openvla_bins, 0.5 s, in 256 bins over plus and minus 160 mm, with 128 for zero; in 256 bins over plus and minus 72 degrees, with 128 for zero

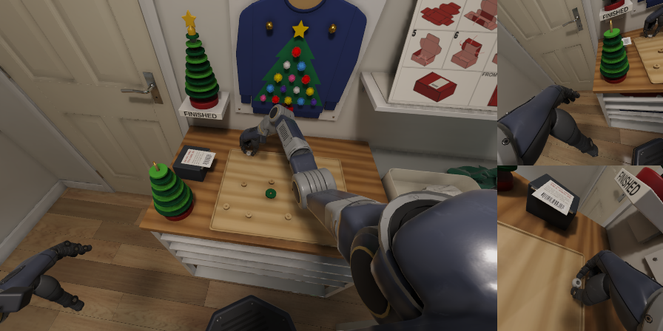R 1 -58 874, -1 67 75, -91 -32 27, 9, tips 15 29 125, 15 63 126, 6 43 74, -10 41 66, -21 39 60. L -363 238 438, 24 55 80, 37 71 -60, 96, tips 15 12 123, 21 -106 124, 4 -106 125, -13 -107 122, -28 -104 102. Base. Head -22 50. Camera 656, 0 -64 -77

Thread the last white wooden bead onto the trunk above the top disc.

128 128 128 128 128 128 0 129 134 126 129 124 126 128 128 124 128 128 124 128 128 124 128 128 128 128 128 128 255 128 128 128 128 128 128 128 128 128 128 128 128 128 128 128 128 128 128 128 128
